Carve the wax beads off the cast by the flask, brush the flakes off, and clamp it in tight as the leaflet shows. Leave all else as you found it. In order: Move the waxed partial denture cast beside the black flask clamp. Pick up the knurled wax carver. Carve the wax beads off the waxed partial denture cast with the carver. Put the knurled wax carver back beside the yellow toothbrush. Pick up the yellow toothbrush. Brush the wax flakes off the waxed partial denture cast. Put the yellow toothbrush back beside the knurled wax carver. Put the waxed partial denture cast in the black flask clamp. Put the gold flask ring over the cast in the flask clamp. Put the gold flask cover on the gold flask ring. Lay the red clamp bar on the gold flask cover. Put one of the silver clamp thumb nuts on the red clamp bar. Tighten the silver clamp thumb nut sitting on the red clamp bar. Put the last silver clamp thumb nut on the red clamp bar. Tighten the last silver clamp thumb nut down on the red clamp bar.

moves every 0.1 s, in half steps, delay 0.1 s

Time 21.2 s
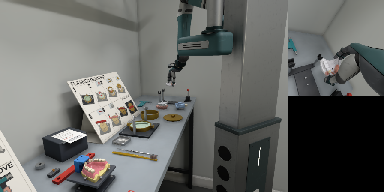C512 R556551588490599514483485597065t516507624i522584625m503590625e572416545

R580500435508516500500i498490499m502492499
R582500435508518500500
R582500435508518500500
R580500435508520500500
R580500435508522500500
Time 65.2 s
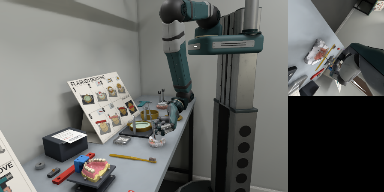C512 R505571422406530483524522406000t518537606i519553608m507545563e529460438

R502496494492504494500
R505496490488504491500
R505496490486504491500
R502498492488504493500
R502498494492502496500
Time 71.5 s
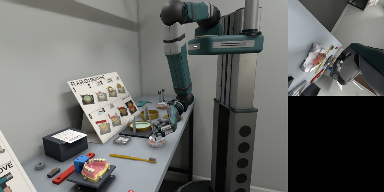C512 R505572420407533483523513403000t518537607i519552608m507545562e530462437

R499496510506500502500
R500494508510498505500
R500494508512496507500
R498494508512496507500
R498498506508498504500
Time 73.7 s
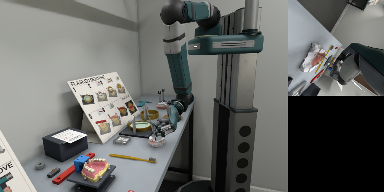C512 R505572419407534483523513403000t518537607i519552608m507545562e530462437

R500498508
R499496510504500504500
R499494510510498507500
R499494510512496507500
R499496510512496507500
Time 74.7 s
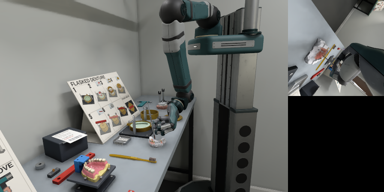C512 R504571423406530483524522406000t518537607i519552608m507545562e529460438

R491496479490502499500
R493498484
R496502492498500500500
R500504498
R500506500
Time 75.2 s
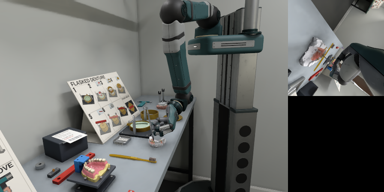C512 R503571419406529482524518405000t518537607i519552608m507545562e529461438

hold
R500504500
R500504500
R500504500
R502502504
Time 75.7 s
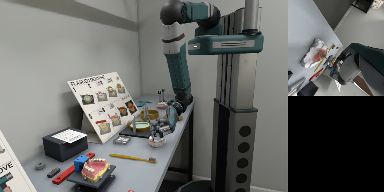C512 R503572419406529482524518405000t518537607i519552608m507545562e529462438

R506500508
R505498510502500500500
R503494510504500500500
R503492510506500500500
R504494508506498500500
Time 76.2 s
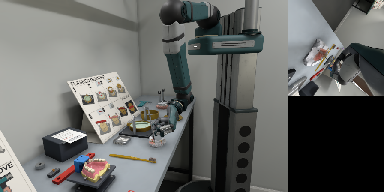C512 R504571422406530483524521405000t518537607i519552608m507545562e529460438

R504498506
R502500504502500500500
R500500502
hold
R498500498
R494498492500498504500
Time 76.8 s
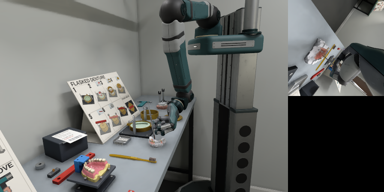C512 R504571422406530483524523406000t518537607i519552608m507545562e529460438

R491498485499496510500
R491500487
R494502494
R498504500
R500506500
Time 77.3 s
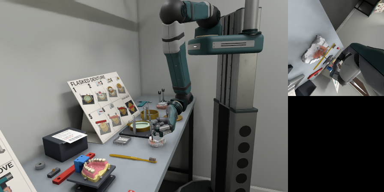C512 R503571420405526482525524406000t518537607i519552608m507545562e529461438

R500504500
R500504500
R500504500
R502504502
R504502502
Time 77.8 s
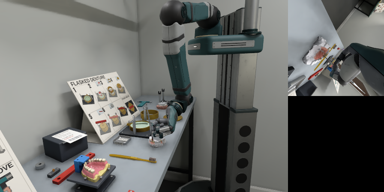C512 R503572420405526482525524406000t518537607i519552608m507545562e529462438

R506498504
R506496508500500498500
R506494508500502496500
R504492508500502494500
R504492508500502494500
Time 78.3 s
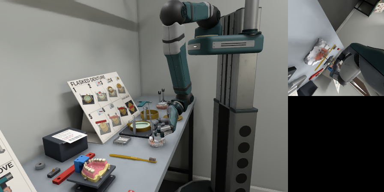C512 R504571421406528482525523406000t518537607i519552608m507545562e529461438

hold
hold
R500500502
hold
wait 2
R494498492500498504500
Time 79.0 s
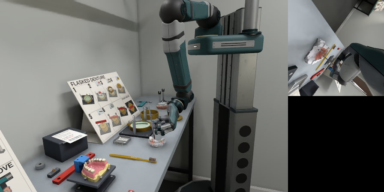C512 R504571422406530483524523406000t518537607i519552608m507545562e529460438

R489498483498498508500
R489500485498498508500
R494504494
R498504498
R500504500
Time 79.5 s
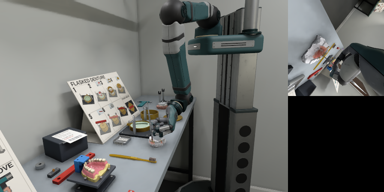C512 R502571420405525481524523406000t518537607i519552608m507545562e529462438

R500504500
R500504500
R500504500
R502506502
R504504504
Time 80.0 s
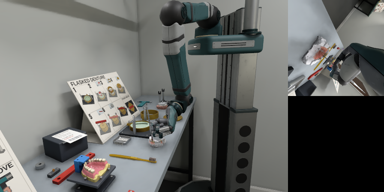C512 R502572420405525481524523406000t517537607i519552608m507545562e529462438

R506500506
R508496506500500496500
R508494508500502494500
R505492510500502494500t500503499i501497497
R504492508500502494500m500500501
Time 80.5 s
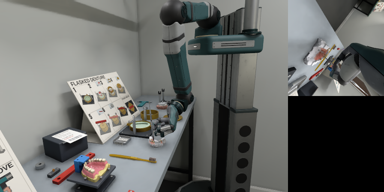C512 R504571422406528482524522406000t518537607i519552608m507545562e529461438

R502496506t500502499i501498498m500500502
Rm500499503
Rm500499503
Rm500500503
R498500498
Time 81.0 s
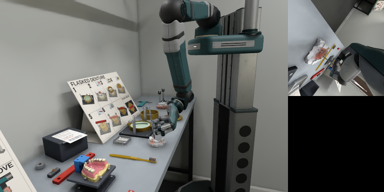C512 R504571422406530483524522405000t518537607i520553607m507544566e529460438

R495500490500498506500
R489500481499496510500
R491502485
R494504494
R498504498
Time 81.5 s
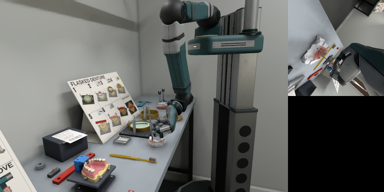C512 R502571419405526481525523406000t518537607i520553607m507544567e529461438

R500504500
R502504500
R500504500
R500504500
R502506500
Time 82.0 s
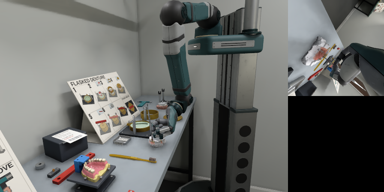C512 R502572419405526481525523406000t518537607i520553607m507544567e529462438

R504502502
R506498504
R506494508500500498500
R505492510500502496500
R505490512500502494500
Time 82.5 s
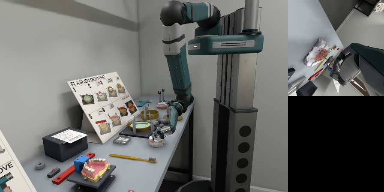C512 R504572421406527482525523406000t518537607i520553607m507544567e529462438

R505492512500502494500
hold
hold
hold
R498500498504498506500
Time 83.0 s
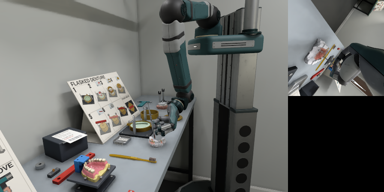C512 R505571422406530483524522406000t518537607i520553607m507544567e529460438

R496500494507494510500
R497502490509492515500
R497502490509490517500
R498502492507492514500
R498500496503496510500
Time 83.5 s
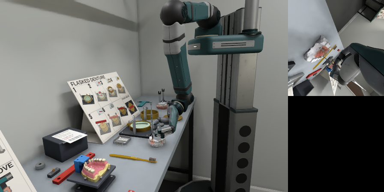C512 R504571420404519479527532409000t518537607i520553607m507544567e530462437

R498502498502498504500
R498504500
R498504500
R500504500
R500504500
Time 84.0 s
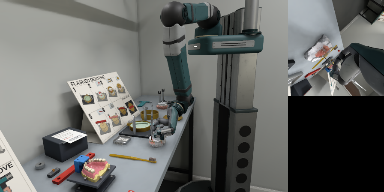C512 R503572420404518478527534410000t518537607i520553607m507544567e530463438

R500504500
R500504500
R502504500
R504502502
R506498502
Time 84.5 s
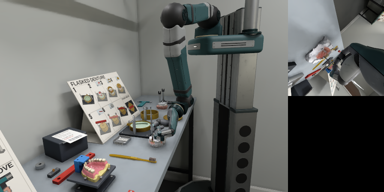C512 R504573420404518478527534410000t518537607i520553607m507544567e530464438

R506492504494504492500
R504488508491508483500
R501490512489510481500
R499492512491510483500
R500494508495506490500
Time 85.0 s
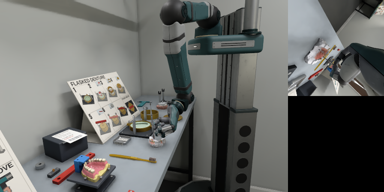C512 R505571422406528482525524406000t518537607i520553607m507544567e529460438

hold
hold
hold
R498502498502498504500
R498502494505494510500
R499504490509490517500
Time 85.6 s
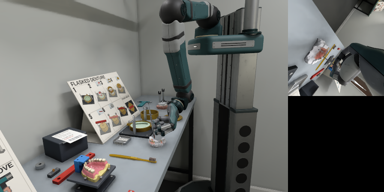C512 R504571422406528482525524406000t518537607i520553607m507544567e529461438

R499504488509490519500
R498502492507492514500
R498502494506496508500
R498502498
R498504500
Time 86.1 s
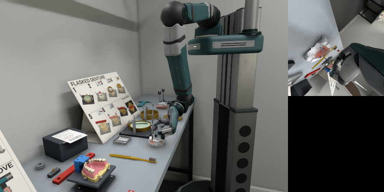C512 R504571420404518478527534410000t518537607i520553607m507544567e530463437

R498504500
R500504500
R500504500
R500504500
R500504500
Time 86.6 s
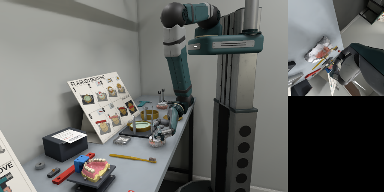C512 R503572420404518478527534410000t518537607i520553607m507544567e530464438

R502504500
R504502500
R506498502t501502499i499498499
R506492506496504492500
R502488508491508483500
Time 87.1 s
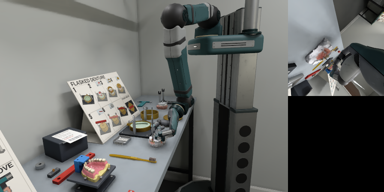C512 R504573420404518478527533410000t518537606i519553608m507544567e530464437

R499486510489510481500
R499488512489510481500
hold
R500498504498502496500
hold
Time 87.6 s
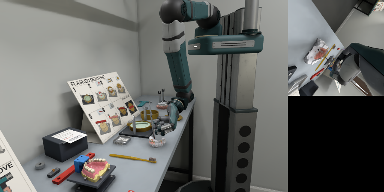C512 R505571422406530483524523406000t518537606i519553608m507544567e529460438

hold
R498500498504498506500
R498502496505494512500
R498502492509492517500
R496502492509492517500
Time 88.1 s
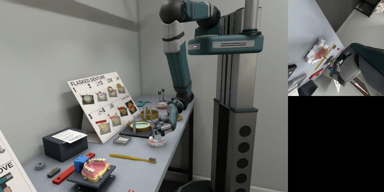C512 R504571422405525481525527407000t518537606i519553608m507544567e529461438

R496502494507494514500
R498502496506496508500
R500502498502498504500
R498502498
R498504500
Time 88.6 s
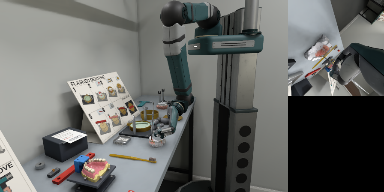C512 R504571420404517478527533410000t518537606i519553608m507544567e530463438

R500504500
R500504500
R500504500
R500506502
hold
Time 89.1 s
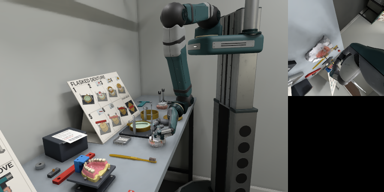C512 R503572420404518478527533410000t518537606i519553608m507544567e530464438

R504500500
R508496500
R506494504496502492500
R502492508493508484500
R499490510489510481500
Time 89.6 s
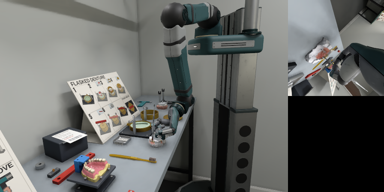C512 R504572421404521479527531409000t518537606i519553608m507544567e530462438

R500490508489510481500
R500492506
R500498502498502496500
hold
hold
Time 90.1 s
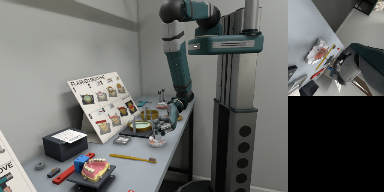C512 R504571422406530483524522406000t518537606i519553608m507544567e529460438

R500500500504496508500
R500502500509492515500
R500504500513490521500
R500504498515488523500
R500502498513490519500
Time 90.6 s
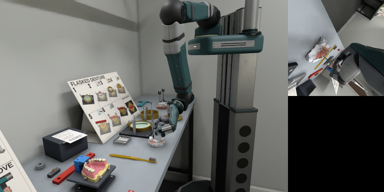C512 R504571422404520479526532409000t518537606i519553608m507544567e530463438

R500502500507494512500
hold
R498502502
R498504500500500500500
R498506500
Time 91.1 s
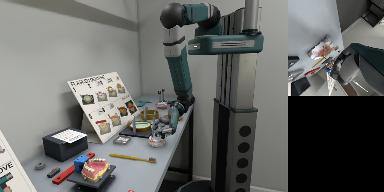C512 R504571422404514477527538412000t518537606i519553608m507544567e530465438

hold
R500504502
R500506500
R502504500
R504500500
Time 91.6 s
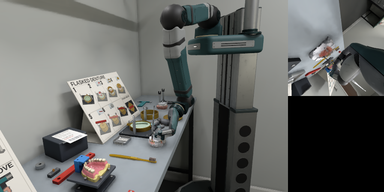C512 R504573422404514477527539412000t518537606i519553608m507544567e530466438

R506498500
R504492500493504490500
R500488500487510479500
R498488502486512473500
R498490502485514475500
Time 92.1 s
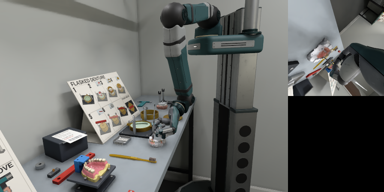C512 R505571422405522480526530408000t518537606i519553608m507544567e529461438

R498494502489508485500
hold
hold
R500498500500500500500
R500500500502500500500
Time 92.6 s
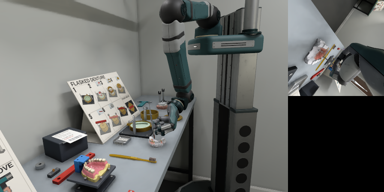C512 R504571422406530483524522406000t518537606i519553608m507544567e529460438

R500502500506496506500
R500502500509492515500
R500502500513490521500
R500504498515488523500
R500502498511490519500
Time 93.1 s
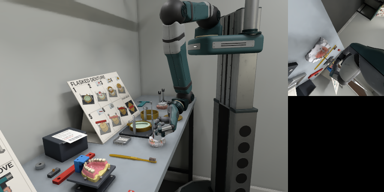C512 R504571422404520479527533409000t518537606i519553608m507544567e530463438

R500502500507494512500
R498502502
R496504500500500502500
R498504500
R500504500
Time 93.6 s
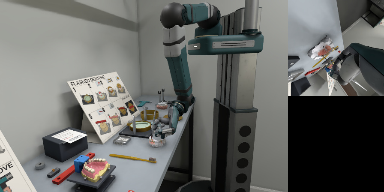C512 R504571422404514477527539412000t518537606i519553608m507544567e530465438

R500504500t499501500i500497498
R500506500
R500506502
R502504502
R504500500
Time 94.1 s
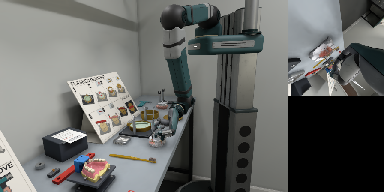C512 R504573422404514477527539412000t517537607i519553608m507544567e530466438

R506496498500500498500
R504492500493504490500
R502488502487510479500
R498488502483512475500
R496490502485514475500
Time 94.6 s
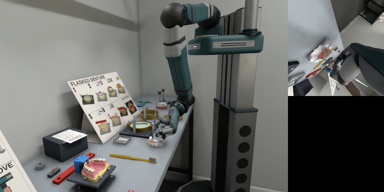C512 R505571422405522480526530408000t517537607i519553608m507544567e529462438

R498494502491508483500
hold
hold
hold
R498500500502498506500
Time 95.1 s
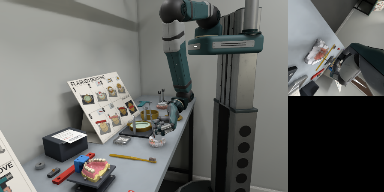C512 R505571422406530483524523406000t517537607i519553608m507544567e529460438

R498502500505496510500
R500504498509492515500
R500504496513490519500
R498504496511490519500
R498502496509492517500
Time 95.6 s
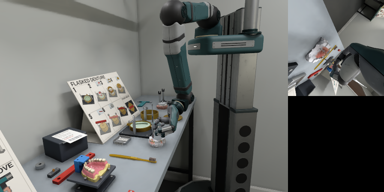C512 R504571422404520479527533409000t517537607i519553608m507544567e530463438

R500502498507494510500
R500502498504496506500
R500502500
R498504502
R498504502500500500500
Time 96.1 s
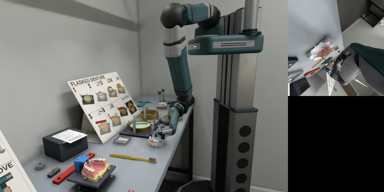C512 R504572421404514476527538412000t517537607i519553608m507544567e530465438

R498504500
R500506500
R500506500
R500506502
hold
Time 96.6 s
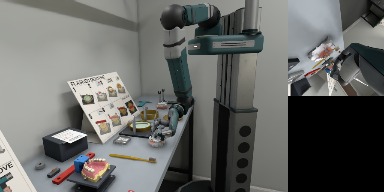C512 R504573421404514477527539412000t517537607i519553608m507544567e530466438

R504500500
R508496498
R506492500495504490500
R500486504487510479500
R498486506484514473500t501502499
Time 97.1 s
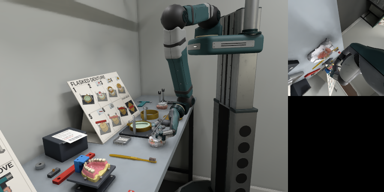C512 R505572421404518478527535410000t517537607i519553608m507544567e530463438

R498488506483514475500i501497498
R500492504491508485500
hold
Rm500500499
hold
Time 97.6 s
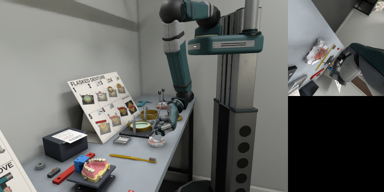C512 R505571422406530483524523406000t518537606i520553607m507544567e529460438

R500500502498502498500
R500500502496502496500
R502498502492504494500
R502498504486506491500
R504498506485508489500
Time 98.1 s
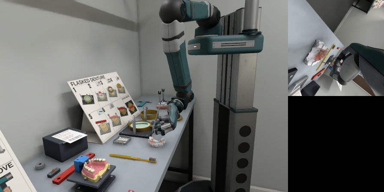C512 R505571423407533484522516404000t518537606i520552607m507544566e529460438

R502504504488506491500
R502510502492504496500
R502508502
hold
hold
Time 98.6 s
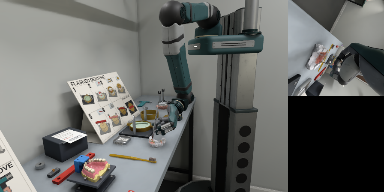C512 R505572424408536485519509402000t518537606i520552607m507544566e529462439

R498500500
R496502500502500502500
hold
R500502500
R500504500
R500504500
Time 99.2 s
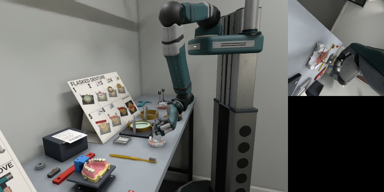C512 R505573424408535485520510402000t518537606i520552607m507544566e529463439

R500504500
R500504500
R502506500
hold
R504500500500498500500
